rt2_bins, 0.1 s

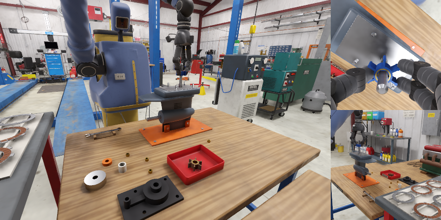R 587 141 319, -1 0 -100, -52 86 0, 33, tips 0 -29 176, 15 27 178, -15 27 178. Camera 1212 -310 384, -81 48 -33, 50 87 2

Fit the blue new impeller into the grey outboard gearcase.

0 128 128 121 128 128 128 224 128 128 128 128 128 128 128 128 128
